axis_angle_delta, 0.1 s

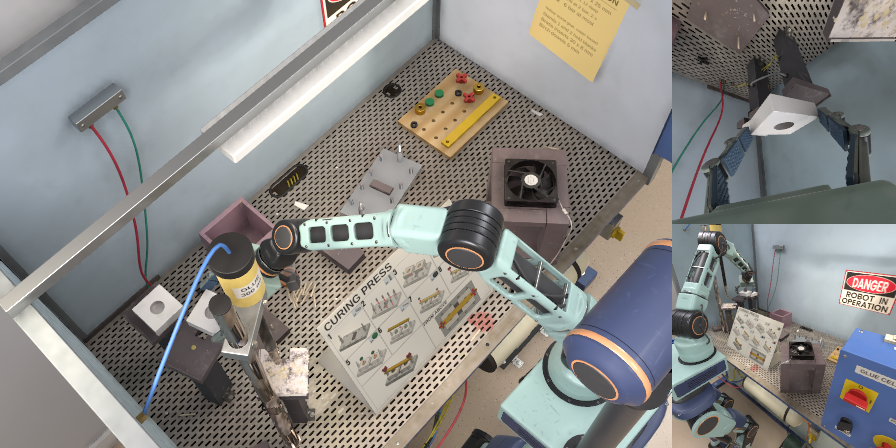R 634 430 315, 35 64 -69, -88 48 0, 111. Base. Camera -102 620 1746, 42 -30 -86, -70 -71 -9

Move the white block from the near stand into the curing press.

position: 0.7 -5.5 -0.3; rotation: -0.14 0.37 -0.92 0.3; gripper: 10.1
base: 0.0 0.0 0.0
